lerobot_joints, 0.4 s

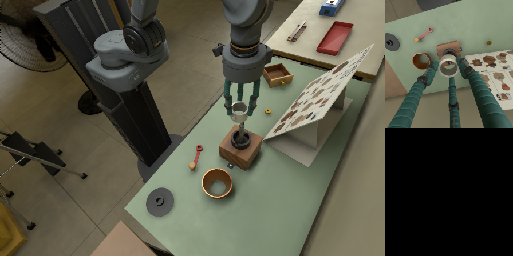R joints -13 11 22 107 -16 61 -44, 553 49 273, -2 0 -100, -49 87 1, 55. Torso joints 857. Base. Camera 754 -335 759, -46 40 -80, 78 61 -15
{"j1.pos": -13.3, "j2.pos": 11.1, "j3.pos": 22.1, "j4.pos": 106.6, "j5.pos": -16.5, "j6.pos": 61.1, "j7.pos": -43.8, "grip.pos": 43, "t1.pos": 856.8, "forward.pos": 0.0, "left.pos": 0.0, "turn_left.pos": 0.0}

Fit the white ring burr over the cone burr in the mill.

{"j1.pos": -13.5, "j2.pos": 12.0, "j3.pos": 32.0, "j4.pos": 108.4, "j5.pos": -11.6, "j6.pos": 46.5, "j7.pos": -40.9, "grip.pos": 37, "t1.pos": 856.8, "forward.pos": 0.1, "left.pos": 0.0, "turn_left.pos": 0.0}
